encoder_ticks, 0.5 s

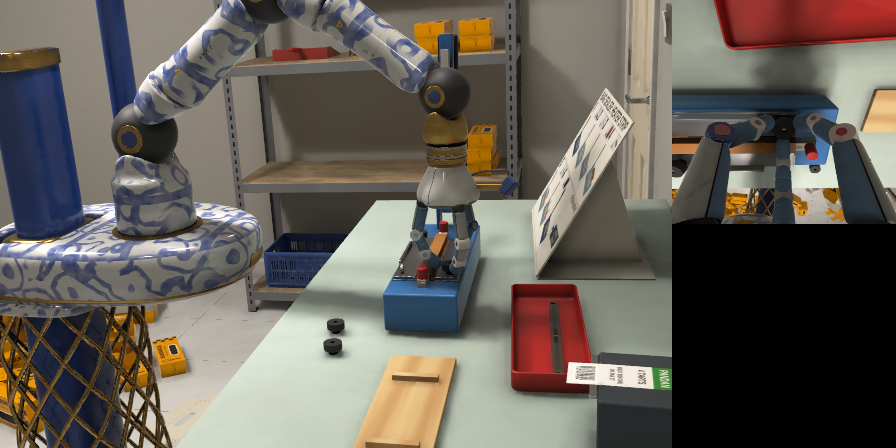R joints 1 44 -12 83 10 55 104, 593 -83 963, 0 0 -100, -49 -87 0, 26, tips 0 -21 146, 18 11 147, -18 9 147. Torso joints 594. Base. Camera 763 -1236 1367, -28 92 -28, 96 27 -7
2057,2545,1909,2991,2163,2670,3232,26,0,-21,146,18,11,147,-18,9,147,594,0,0,2048

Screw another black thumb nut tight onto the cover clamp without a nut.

2174,2536,2088,2993,2014,2664,2560,31,0,-24,146,20,12,147,-20,11,147,594,0,0,2048
